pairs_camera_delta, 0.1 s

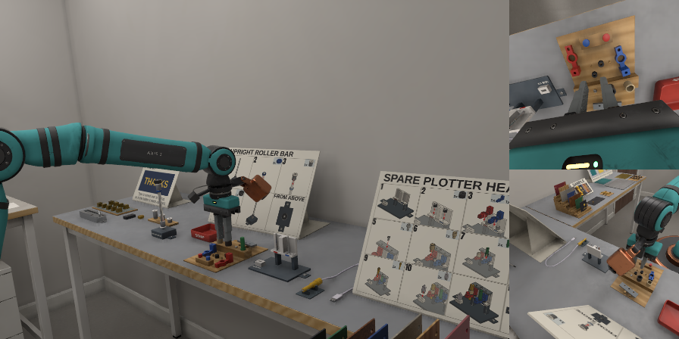R -89 194 1317, 7 98 18, -70 -8 71, 23. Camera 491, -8 -98 -18

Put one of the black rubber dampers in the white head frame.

position x=+2 y=+18 z=+3 rotation rx=+0.0 ry=+0.1 rz=+0.0
